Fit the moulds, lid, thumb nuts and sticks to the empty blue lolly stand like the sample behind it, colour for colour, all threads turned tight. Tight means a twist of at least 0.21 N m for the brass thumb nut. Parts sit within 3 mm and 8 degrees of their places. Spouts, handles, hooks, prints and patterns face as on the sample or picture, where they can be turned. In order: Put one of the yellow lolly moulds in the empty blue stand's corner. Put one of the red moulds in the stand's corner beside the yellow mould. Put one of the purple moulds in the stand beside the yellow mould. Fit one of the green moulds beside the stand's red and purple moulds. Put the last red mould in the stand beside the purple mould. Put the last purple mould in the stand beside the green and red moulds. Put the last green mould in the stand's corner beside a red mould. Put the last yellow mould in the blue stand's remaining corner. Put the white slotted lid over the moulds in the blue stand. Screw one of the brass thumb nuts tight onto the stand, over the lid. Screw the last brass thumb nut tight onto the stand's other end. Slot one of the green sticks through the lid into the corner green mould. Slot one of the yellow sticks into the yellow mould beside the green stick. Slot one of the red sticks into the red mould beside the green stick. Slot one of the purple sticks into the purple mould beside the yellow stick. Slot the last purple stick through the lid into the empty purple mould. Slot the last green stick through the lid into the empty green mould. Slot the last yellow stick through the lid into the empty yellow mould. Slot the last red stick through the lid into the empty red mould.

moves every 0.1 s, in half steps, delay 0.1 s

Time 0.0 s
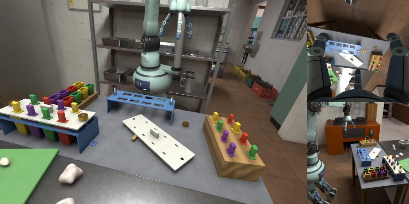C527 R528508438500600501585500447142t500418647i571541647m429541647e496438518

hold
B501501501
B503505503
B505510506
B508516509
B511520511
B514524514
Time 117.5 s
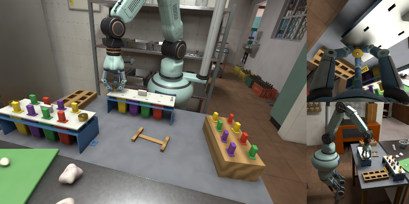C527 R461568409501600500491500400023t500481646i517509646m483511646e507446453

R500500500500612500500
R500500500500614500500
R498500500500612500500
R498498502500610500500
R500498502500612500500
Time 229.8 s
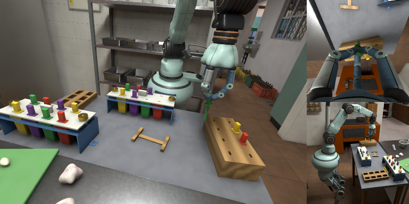C527 R545544351502600501576498565008t500490645i512507646m489505646e536455432

R434490555500536500500m518494490
R434490555500536500500
R434490555502536502500
R434490553502536502500
R434490553502536500500
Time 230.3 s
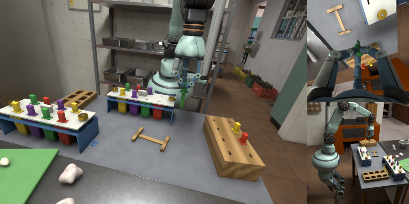C527 R526541368502600500595498532008t500490645i512507646m490505646e529445448

R434490555502536500500
R434492555502536502500
R434492555502538502500
R434490555502538500500
R436492555500536500500
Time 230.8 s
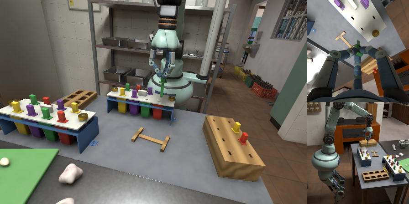C527 R510539381502600501600498501008t500490645i512507646m490505646e526441457

R443502547500530502500
R453512539502526502500
R470524523502516502500
R488530509t500509495i483494491m519494489
R498520502500502500500
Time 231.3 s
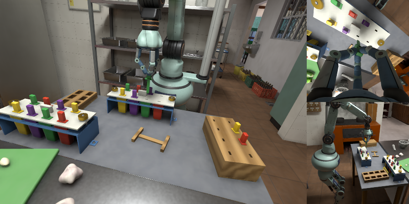C527 R498542391502600500598498478008t500490645i512507646m490505646e525439464

R500508500
hold
R500500500
hold
R500508502
R499516504
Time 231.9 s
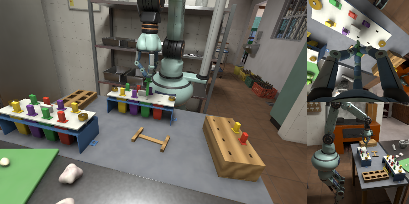C527 R498543392502600500597498478008t500490645i512507646m490505646e525439463

R497520507
R497522507
R500522502
R501520496
hold
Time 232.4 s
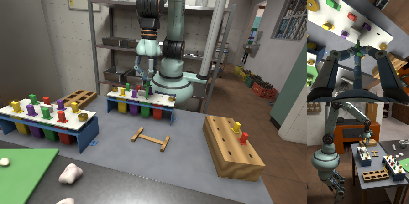C527 R498549393502600500597498478008t500490645i512507646m490506646e524440460

hold
Rt500508496
hold
R500502500
R500514500
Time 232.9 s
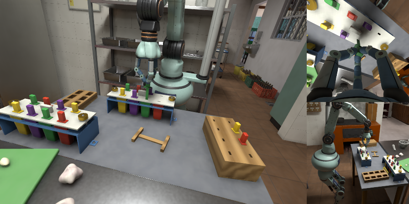C527 R498550392502600500597498478008t500490645i512507646m490506646e524440460

R500528500502500500500
R498544498
R497554497503500497500
R498548498
R498536498t500506497i486496493m514495492
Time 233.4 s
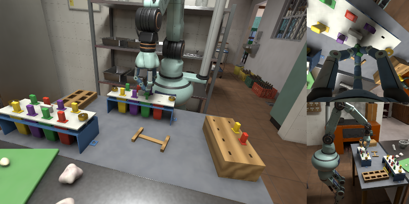C527 R498561392504600503597497478008t500490645i512507646m490505646e521443453

R500520500500502500500t500502499i495498498m505499498
R500510500t500499500i501500500m499501500
R500502500500500500500t500497500i503501500m498501500
Rt500495500i504502500m496502500
hold
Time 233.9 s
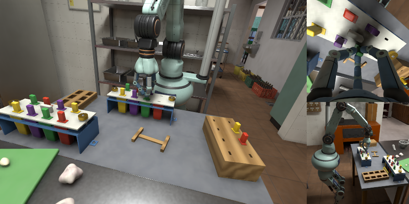C527 R497564392504600503597497477014t500487645i515508646m487507646e520444451

Rt500497500i501501500
R500498500t500497500m498501500
R500484500t500497501m499501500
R504466499m499501500
R517452492500506500500
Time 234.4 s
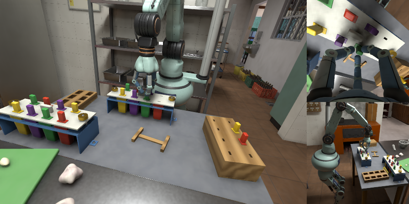C527 R498560392504600503597497477021t500482646i516509646m484509646e521443453

R535450484500514500500t500496500i503502500m497502500
R562472472500526500500m497502500
R584494463500534502500
R591506458500536502500
R593506457500538500500
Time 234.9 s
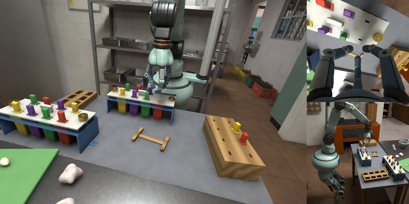C527 R515554384502600502589499455028t500478646i519511646m481511646e526442453

R595506457500540498500
R595506459500538500500
R595506459500538500500
R595506457500538500500
R593506457500538500500
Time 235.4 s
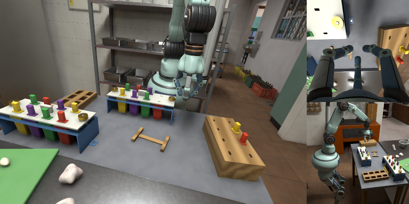C527 R540556372502600502567501426028t500478646i519511646m481511646e533446444

R594508459498538498500
R594508459498538498500
R592506460498538500500
R593506457500538500500
R592506460500538498500
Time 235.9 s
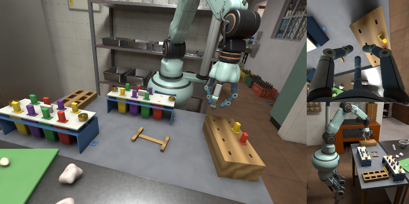C527 R566558361501600501537501407028t500478646i519511646m481511646e543454434

R582514464498534498500
R569522469498528500500
R541532481500516500500
R517534492500506498500
R502522500
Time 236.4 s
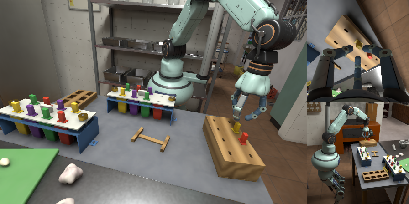C527 R580564354501600501517501402028t500478646i519511646m481511646e551462426

hold
hold
R500500500
R500500500500502500500
R500502500500506500500
R500506500498512502500
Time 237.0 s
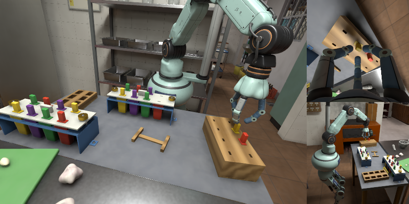C527 R580565354501600501516500401028t500478646i519511646m481511646e551462425

R500514500498514502500
R500518500500512500500t500504500i496498500m504498500
R498522498
R498522498500502500500t500504500i496498500m504498500
R500512500t500504500i496498500m504498500
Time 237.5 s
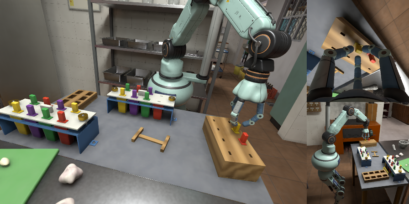C527 R580569354500600500507500400021t500481646i516510646m484509647e552464424

Rt500504500i496498500m504498500
Rt500504500i496497500m504498500
R500500500t500504500i496497500m505497500
Rt500501500i499499499m501499499
Rt500504498i493496496m507496496
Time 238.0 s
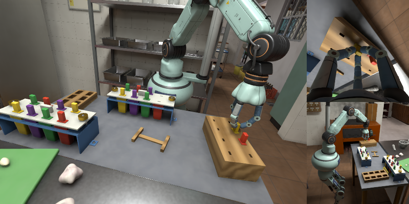C527 R580570354500600500507500400013t500486647i513507647m487507647e552464424

Rt500509495i487493492m513493492
Rt500512493i483491490m517491490
R500498500
R500484500m515492491
R500464500t500510495
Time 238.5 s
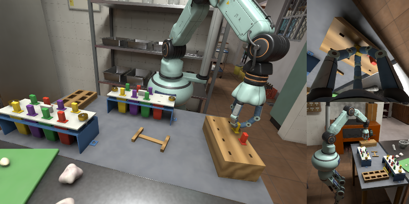C527 R580570354500600500507500400009t500488645i512506646m489506646e551463424

R500438500
R498418502
R486414511500494500500
R472424520500484500500
R454452532500474500500
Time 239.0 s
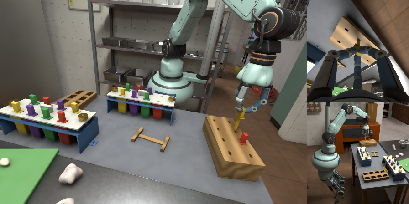C527 R579553355500600500509500400009t500488645i512506646m489505646e549457430

R442474543500468500500
R437486548500464502500m516493491
R433488549502462502500
R434490547502464502500
R434490547500464500500
